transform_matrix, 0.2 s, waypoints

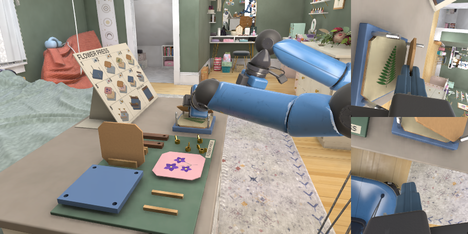R 391 -244 79, 28 -2 -96, 41 -90 14, 0. L 549 -217 87, 35 -82 -45, 0 -48 88, 3. Base. Camera 393 585 362, 24 -90 -36, -97 -25 -2
right matrix: 0.868 0.408 0.282 0.391 0.430 -0.902 -0.019 -0.244 0.246 0.138 -0.959 0.079; gripper: 0.000
left matrix: 0.936 0.003 0.351 0.549 0.310 -0.476 -0.823 -0.217 0.165 0.879 -0.447 0.087; gripper: 0.003
base: 0.000 0.000 0.000

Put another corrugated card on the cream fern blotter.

left matrix: 0.936 0.004 0.352 0.549 0.311 -0.477 -0.822 -0.218 0.165 0.879 -0.448 0.081; gripper: 0.000
